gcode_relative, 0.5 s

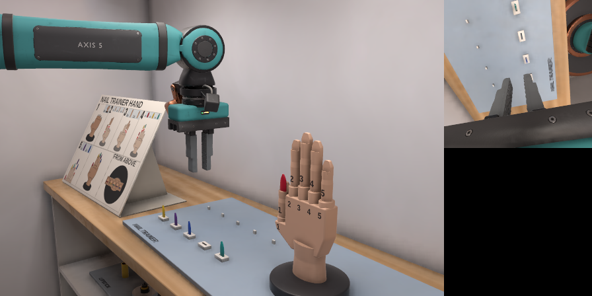R 468 157 163, -2 2 -100, -84 -54 0, 20. Camera 525 -694 363, -1 98 -19, 100 1 -2

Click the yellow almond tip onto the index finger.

G91 G1 X-63.8 Y71.3 Z-56.6 A1.3 B0.9 C-0.1 S19.9
